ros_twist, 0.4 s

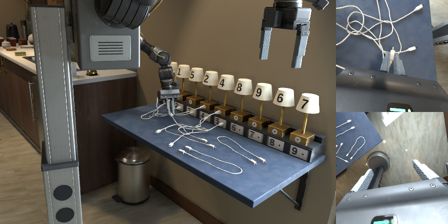R 417 -434 492, 0 0 -100, 0 -100 0, 110. L 440 332 85, -1 -45 -89, -100 1 1, 12. Base. Camera -110 -1039 604, 34 88 -33, 94 -35 3

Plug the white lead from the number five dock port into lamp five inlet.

right_twist: {linear: {x: 0.000, y: 0.000, z: 0.000}, angular: {x: 0.00, y: 0.00, z: 0.00}}
right_gripper: {position: 0.110}
left_twist: {linear: {x: 0.043, y: 0.048, z: 0.010}, angular: {x: 0.00, y: 0.00, z: 0.72}}
left_gripper: {position: 0.000}
cmd_vel: {linear: {x: 0.000, y: 0.000}, angular: {z: 0.000}}
